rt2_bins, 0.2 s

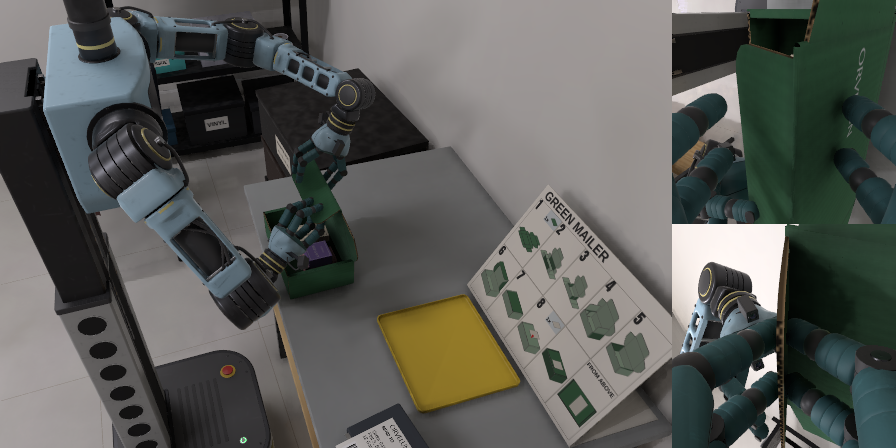R 402 -51 977, 77 37 52, 56 0 -83, 0, tips 19 -6 130, 19 6 131, -19 5 130, -19 -7 131. L 427 49 984, -46 0 -89, 89 0 -46, 65, tips 18 41 131, 19 -40 131, -19 -40 131, -19 40 131. Base. Camera 145 -1023 1815, 22 72 -66, 95 -31 -2

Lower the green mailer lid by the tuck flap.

0 128 128 128 128 128 128 255 128 128 128 128 128 128 128 128 128 128 128 128 129 128 126 128 121 128 128 128 126 128 128 130 128 128 130 128 128 126 128 128 128 128
